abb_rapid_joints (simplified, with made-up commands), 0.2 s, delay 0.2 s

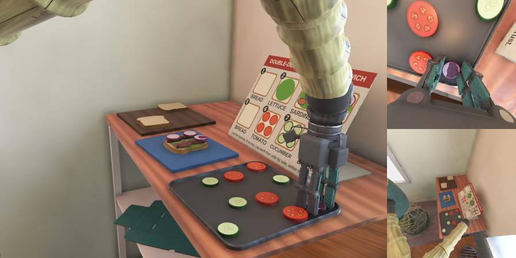R joints 138 63 15 99 -72 -58 -62, 666 -591 23, 0 0 -100, 98 -19 0, 39. Torso joints 672. Base. Camera 40 -897 394, 64 70 -32, 74 -67 0
MoveAbsJ [137.9,63.1,14.9,98.9,-72.4,-58.4,-62.0], v10, fine, tool0;
g_MoveTo 38.7;
Set_torso [671.9];
Set_base [0.0,0.0,0.0];

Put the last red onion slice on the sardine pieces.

MoveAbsJ [140.8,62.7,14.4,100.0,-71.5,-60.2,-61.5], v150, fine, tool0;
g_MoveTo 38.5;
